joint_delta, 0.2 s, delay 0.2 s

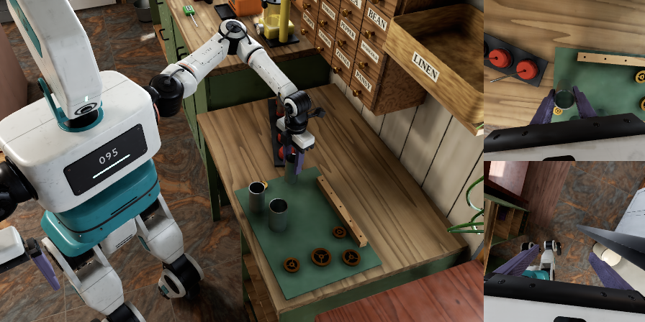R joints -2 123 34 118 -46 98 -125, 300 -310 396, -1 0 -100, -22 -97 0, 128. L joints 70 105 -87 113 -92 73 -93, 281 525 96, 0 0 -100, 98 -20 0, 44. Torso joints 318. Base. Camera 852 -265 1128, -49 48 -72, 71 70 -2

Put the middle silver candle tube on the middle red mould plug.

R500501500499501501500500 L548516545511528588493490 B500500500
